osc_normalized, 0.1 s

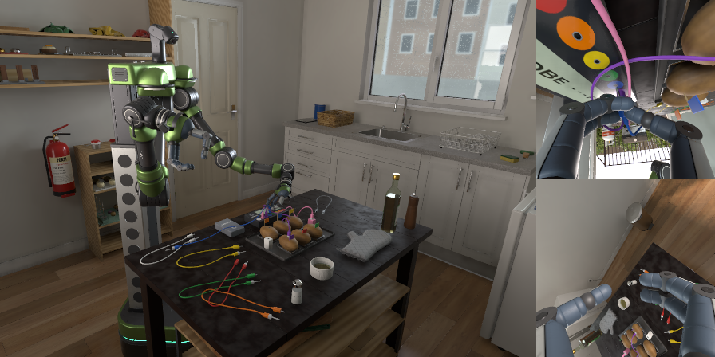R 353 -735 1265, 54 -37 -75, -82 -3 -58, 34, tips 0 -26 129, 12 25 131, -12 25 131. L 551 -37 827, -52 -43 -73, 45 -87 20, 0, tips 0 7 128, 12 1 128, -12 -13 132. Base. Camera 561 -1676 1549, -1 95 -32, 100 2 2

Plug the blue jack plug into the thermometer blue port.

[0.000, 0.000, 0.000, 0.000, 0.000, 0.000, 0.47, 0.000, 0.000, 0.000, 0.000, 0.000, 0.000, 0.000, 0.000, 0.000, -0.008, -0.004, -0.004, 0.000, 0.000, 0.000, 1.00, 0.000, 0.000, 0.000, 0.000, 0.000, 0.000, 0.000, 0.000, 0.000, 0.000, 0.000, 0.000]
